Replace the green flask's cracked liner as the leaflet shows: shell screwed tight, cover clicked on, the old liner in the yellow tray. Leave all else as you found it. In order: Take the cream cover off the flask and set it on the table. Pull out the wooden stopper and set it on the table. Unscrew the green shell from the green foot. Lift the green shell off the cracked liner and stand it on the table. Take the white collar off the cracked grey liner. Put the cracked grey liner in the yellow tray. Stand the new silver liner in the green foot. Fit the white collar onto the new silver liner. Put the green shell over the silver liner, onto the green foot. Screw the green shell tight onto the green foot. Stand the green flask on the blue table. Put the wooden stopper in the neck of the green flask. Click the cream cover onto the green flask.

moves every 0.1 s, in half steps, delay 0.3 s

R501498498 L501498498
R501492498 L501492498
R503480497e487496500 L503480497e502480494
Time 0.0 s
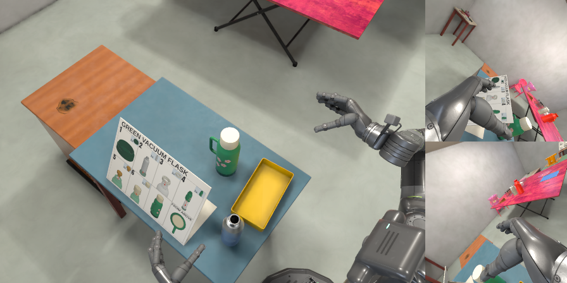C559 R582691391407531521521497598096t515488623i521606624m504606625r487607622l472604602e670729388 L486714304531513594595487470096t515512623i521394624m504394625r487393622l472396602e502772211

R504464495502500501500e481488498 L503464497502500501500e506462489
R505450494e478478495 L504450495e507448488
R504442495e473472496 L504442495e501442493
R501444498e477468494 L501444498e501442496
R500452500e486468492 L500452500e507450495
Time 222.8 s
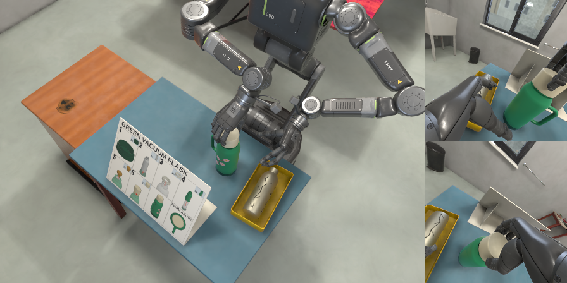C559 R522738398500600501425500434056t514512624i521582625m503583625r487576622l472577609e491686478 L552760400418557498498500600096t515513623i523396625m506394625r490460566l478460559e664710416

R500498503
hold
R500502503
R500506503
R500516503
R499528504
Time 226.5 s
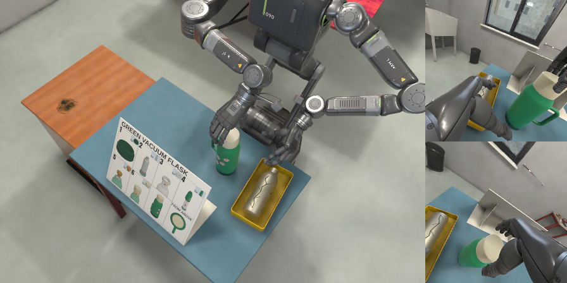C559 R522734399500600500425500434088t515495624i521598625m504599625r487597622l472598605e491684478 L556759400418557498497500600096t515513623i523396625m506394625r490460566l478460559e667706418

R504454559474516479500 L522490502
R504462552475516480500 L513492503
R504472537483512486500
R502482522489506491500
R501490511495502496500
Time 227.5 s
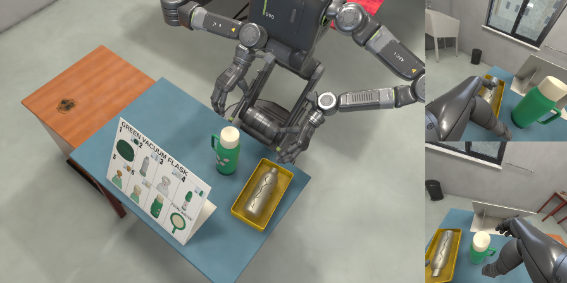C559 R524717414518594471415500447086t515496624i521597625m504598625r487597622l472598606e475682490 L565755401418557498498500600096t515513623i523396625m506394625r490460566l478460559e674699421

hold
L499498502
hold
hold
hold
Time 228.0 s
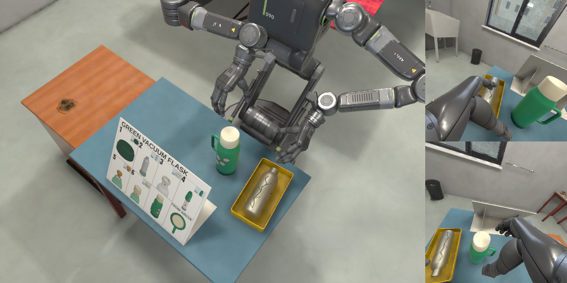C559 R524717414518594471415500447086t515496624i521597625m504598625r487597622l472598606e475682490 L565755400418557498498500600096t515513623i523396625m506394625r490460566l478460559e674699421

hold
hold
hold
hold
hold
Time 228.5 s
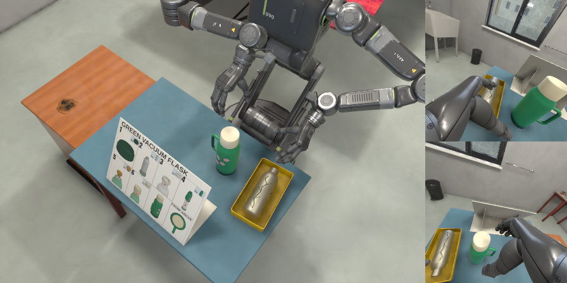C559 R524717414518594471415500447086t515496624i521597625m504598625r487597622l472598606e475682490 L565755400418557498498500600096t515513623i523396625m506394625r490460566l478460559e674699421

done
